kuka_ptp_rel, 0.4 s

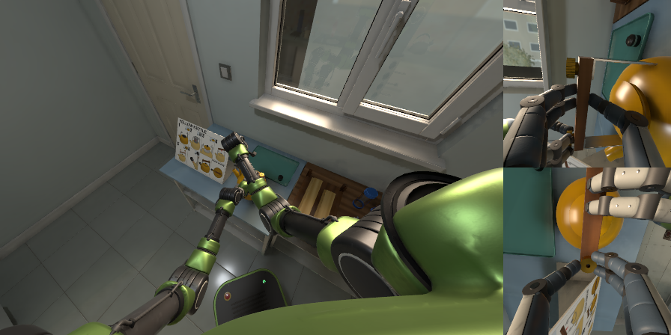R joints -12 28 80 -30 -82 -132, 669 -152 202, -1 -1 -100, -78 62 0, 15, tips 0 -17 145, 12 15 146, -12 15 147. L joints -35 13 77 13 -49 -19, 597 -202 170, 65 -75 -14, -9 10 -99, 11, tips 0 8 141, 12 -20 146, -12 -20 146. Torso joints 707. Base. Head -18 52. Camera 102 -23 926, 58 -19 -79, -31 -95 0

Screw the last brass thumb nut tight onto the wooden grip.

R: PTP_REL {A1 -0.88, A2 6.75, A3 -11.43, A4 -7.18, A5 -17.04, A6 29.17}
R: GRIP(0.8)
R: SET_thumb({thumb_x 0.0, thumb_y -5.0, thumb_z 1.6})
R: SET_index({index_x 0.0, index_y 4.3, index_z 1.4})
R: SET_middle({middle_x 0.0, middle_y 4.5, middle_z 1.6})
L: PTP_REL {A1 -0.04, A2 -0.03, A3 0.08, A4 -0.06, A5 -0.04, A6 0.06}
L: GRIP(0.0)
